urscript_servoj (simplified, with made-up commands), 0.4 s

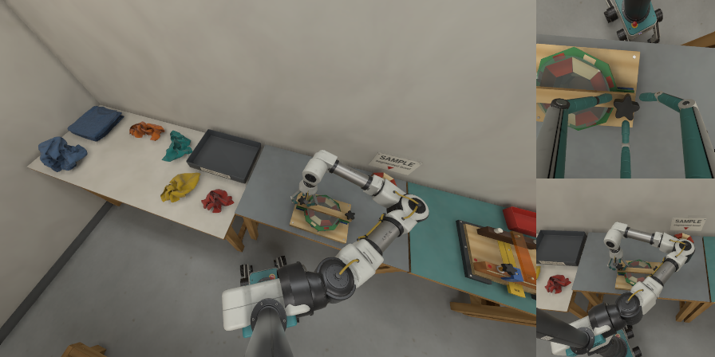R joints 81 70 -78 119 -92 94 -166, 398 -272 133, 0 0 -100, 83 56 0, 58, tips 0 -35 199, 31 18 199, -31 18 199. Torso joints 404. Base. Camera 53 -23 1043, 49 -9 -87, -19 -98 0
servoj([1.4212, 1.2238, -1.3696, 2.0695, -1.6027, 1.6410, -2.9017])
rq_move(170)
set_thumb([0.000, -0.035, 0.199])
set_index([0.031, 0.018, 0.199])
set_middle([-0.031, 0.018, 0.199])
set_torso([0.404])
set_base([0.000, 0.000, 0.0000])

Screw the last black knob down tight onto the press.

servoj([1.4203, 1.2287, -1.3689, 2.0726, -1.6017, 1.6409, -2.8869])
rq_move(185)
set_thumb([0.000, -0.028, 0.199])
set_index([0.024, 0.014, 0.199])
set_middle([-0.024, 0.014, 0.199])
